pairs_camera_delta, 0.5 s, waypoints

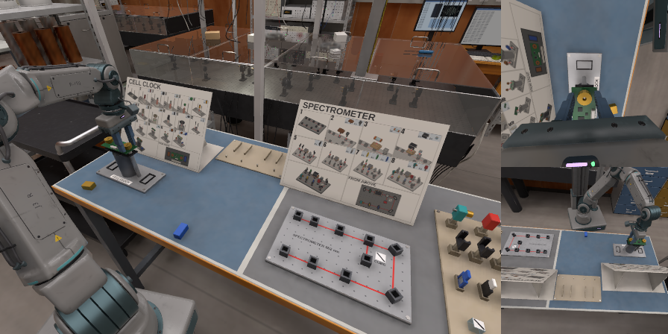R -415 -75 818, 0 79 62, -35 58 -74, 37. Base. Camera 595, -1 -78 -62

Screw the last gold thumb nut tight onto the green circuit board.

position x=+0 y=+0 z=-1 rotation rx=-0.1 ry=-47.3 rz=-37.3 | base forward=+0 left=+0 turn_left=+0.0
